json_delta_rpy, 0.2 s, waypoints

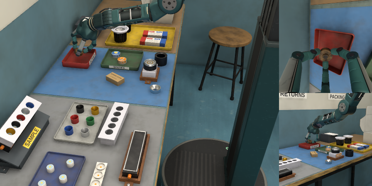R 671 -81 55, 45 -6 -89, -81 39 -44, 35, tips 0 -25 152, 22 13 152, -22 13 152. Base. Camera 188 1126 736, 14 -80 -59, -99 -17 0

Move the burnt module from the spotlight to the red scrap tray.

{"arm": {"position": {"x": 3.0, "y": -0.1, "z": -18.2}, "rotation": {"roll": 0.2, "pitch": 0.9, "yaw": 0.0}, "grip": 0.13, "thumb": {"thumb_x": 0.0, "thumb_y": 12.0, "thumb_z": -4.0}, "index": {"index_x": -14.0, "index_y": -7.0, "index_z": -6.0}, "middle": {"middle_x": 15.0, "middle_y": -10.0, "middle_z": -7.0}}}
